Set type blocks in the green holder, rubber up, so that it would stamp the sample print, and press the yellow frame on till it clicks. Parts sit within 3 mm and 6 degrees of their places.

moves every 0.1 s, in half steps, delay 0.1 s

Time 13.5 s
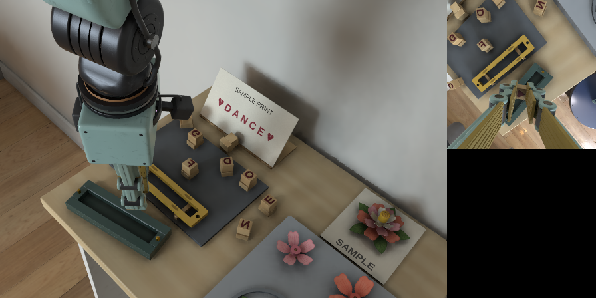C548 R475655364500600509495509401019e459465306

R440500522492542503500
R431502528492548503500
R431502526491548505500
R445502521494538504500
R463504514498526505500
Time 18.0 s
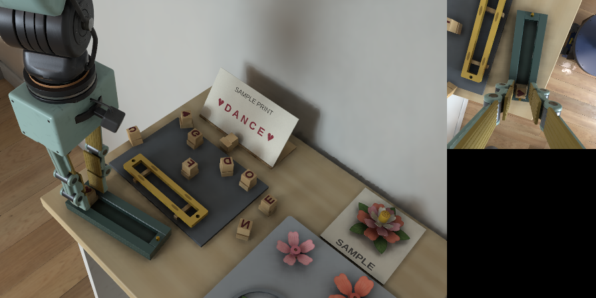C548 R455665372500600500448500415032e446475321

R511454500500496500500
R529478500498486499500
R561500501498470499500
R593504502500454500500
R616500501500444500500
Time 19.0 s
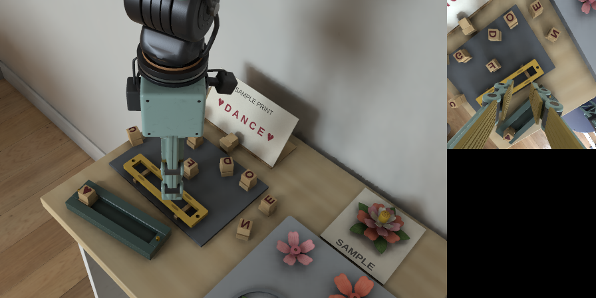C548 R494657372498600500513500401035e470474313

R624504500502438496500
R626508501500440496500
R609508500501448494500
R575508498501464494500
R541512501501480494500
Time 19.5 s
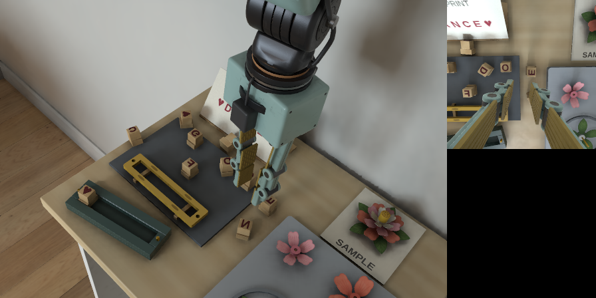C548 R529658372498600500567501426035e491482311

R516520503500492496500
R503522499
R498512499502500496500
hold
hold
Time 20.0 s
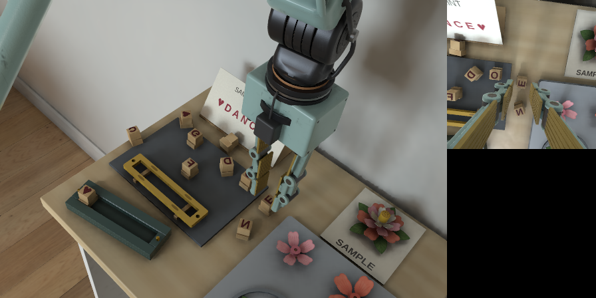C548 R532662372499600500572500430035e493484312

hold
R500510500
R502520501
R502528501
R500528500
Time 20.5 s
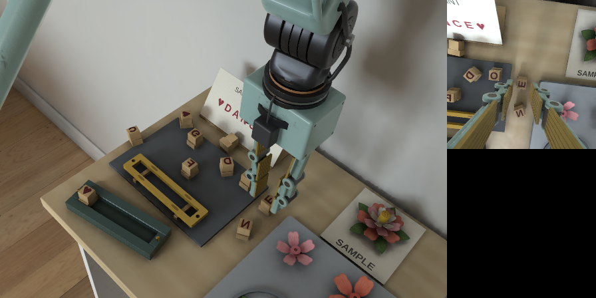C548 R532664372500600500572500430035e493485313

R500522500
R500516500500500500475
hold
hold
R500500500
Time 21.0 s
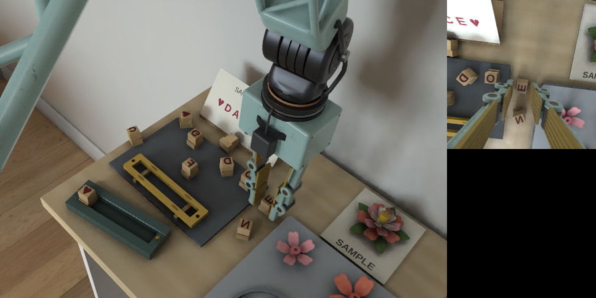C548 R532670372500600500572500430030e495488316

hold
hold
R500498500
R500486500
R500472500
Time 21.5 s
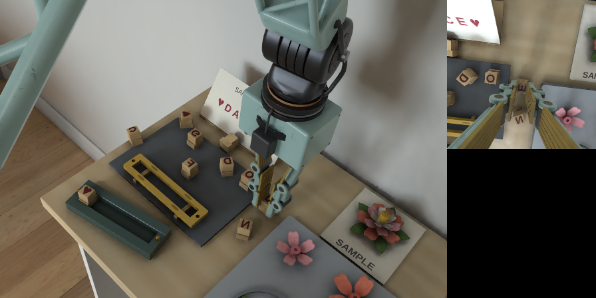C548 R532668372500600500572500430019e494488315

R500454500
R500444500
R500448500
R496462500497498501500
R483482499497488501500
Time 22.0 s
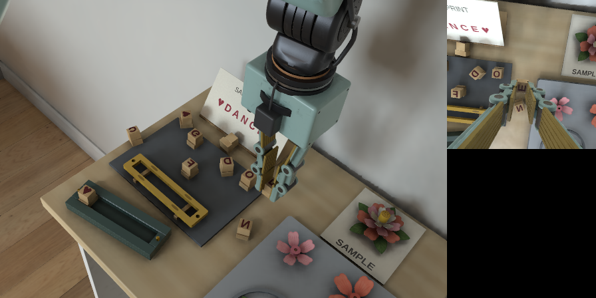C548 R532656372500600501572500430019e491481310

R463494499500474500500
R429502497500450500500
R397500496500428500500
R382498494500420500500
R382498494499420502500
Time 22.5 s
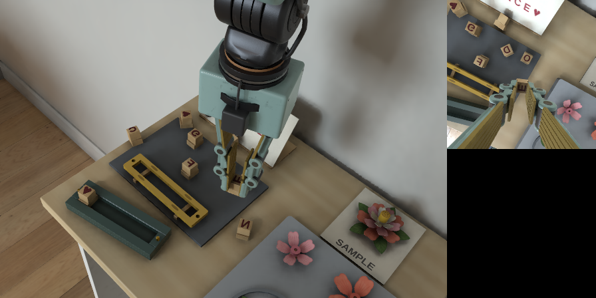C548 R511655371502600501597499476019e478474310

R384502495498418504500
R384500495498418505500
R384500495498418504500
R384502495498418504500
R382500494498420504500
